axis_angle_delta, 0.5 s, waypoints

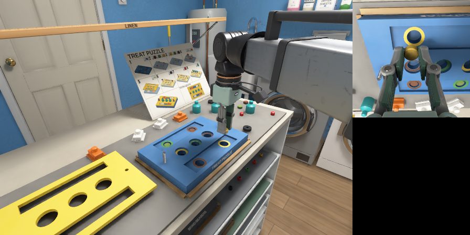R 614 -303 91, 0 0 -100, -2 100 0, 21. Camera 355 143 387, 64 -61 -46, -71 -71 -4

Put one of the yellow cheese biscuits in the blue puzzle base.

position: -0.7 0.5 -1.5; rotation: 0.09 -0.03 -1.00 1.1; gripper: 2.0
